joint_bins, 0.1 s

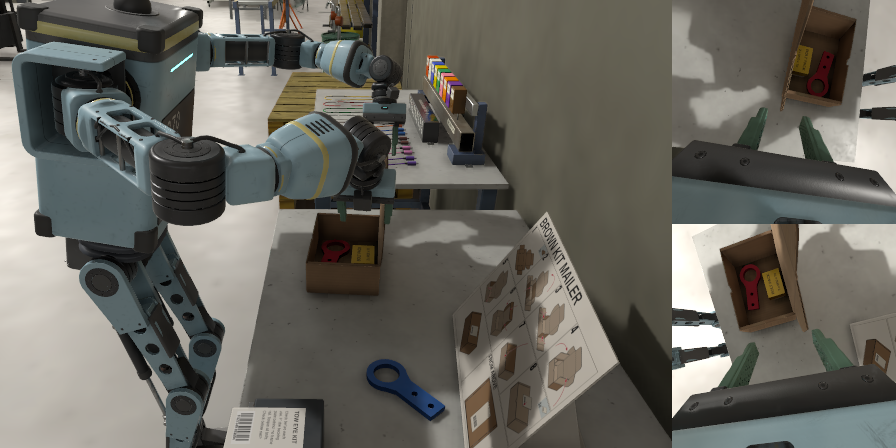R joints 93 51 -87 97 103 -65 -42, 493 -198 241, 6 47 -88, 99 -12 0, 76. L joints 94 40 -89 73 111 -72 -65, 553 197 232, -2 -47 -88, -100 6 -1, 46. Torso joints 507. Base. Camera 444 -1153 725, -1 88 -47, 100 1 1

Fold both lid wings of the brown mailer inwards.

126 123 129 118 129 127 120 172 127 128 128 130 127 129 129 106 128 128 128 128
